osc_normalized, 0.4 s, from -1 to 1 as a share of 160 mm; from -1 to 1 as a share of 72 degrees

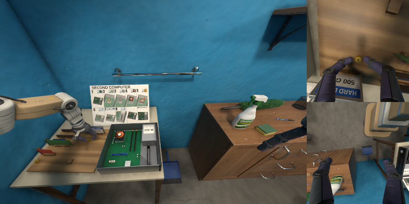R 299 -364 1109, 0 0 -100, 0 100 0, 126, tips 0 -74 146, 0 74 147. L 432 459 810, 0 0 -100, -35 94 0, 28, tips 0 23 146, 0 -22 146. Base. Camera 107 10 1395, 79 9 -61, 11 -99 0

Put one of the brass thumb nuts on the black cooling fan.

[0.000, 0.000, 0.000, 0.000, 0.000, 0.000, -1.00, 0.000, 0.000, 0.000, 0.000, 0.000, 0.000, 0.000, 0.001, -0.005, 0.000, 0.000, 0.000, 0.71, 0.000, -0.033, 0.000, 0.000, 0.027, -0.001, 0.000, 0.000, 0.000]
